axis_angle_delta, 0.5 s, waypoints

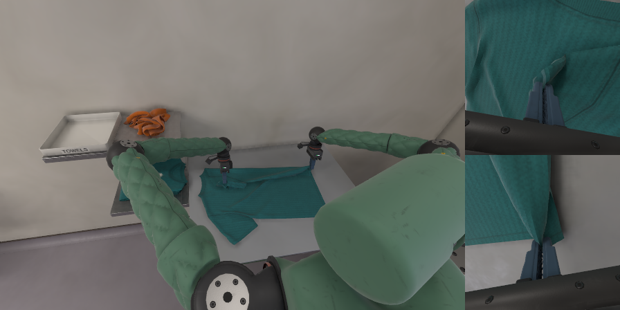R 819 -333 55, -26 -1 -97, 96 -6 -26, 4. L 753 197 60, -35 0 -94, 94 2 -35, 3. Base. Camera -29 252 966, 73 -9 -67, -11 -99 2

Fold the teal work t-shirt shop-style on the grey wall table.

right position: 3.1 -0.1 -2.0; gripper: 0.0
left position: 3.6 -0.2 -2.2; rotation: 0.19 -0.69 0.70 0.1; gripper: 0.0
base: 0.0 0.0 0.0
